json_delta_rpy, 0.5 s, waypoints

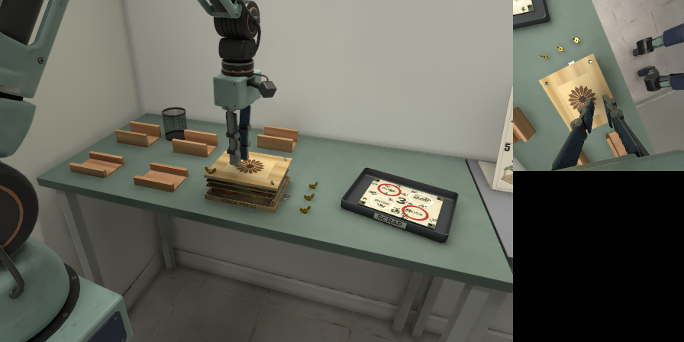R 525 -39 120, 0 0 -100, -100 6 0, 23. Base. Camera -83 -357 478, 79 36 -51, 42 -91 1

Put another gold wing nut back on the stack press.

{"arm": {"position": {"x": 62.8, "y": -146.1, "z": -17.0}, "rotation": {"roll": 0.0, "pitch": -0.2, "yaw": 32.7}}, "base": {"forward": 0.1, "left": 0.1, "turn_left": 0.0}}
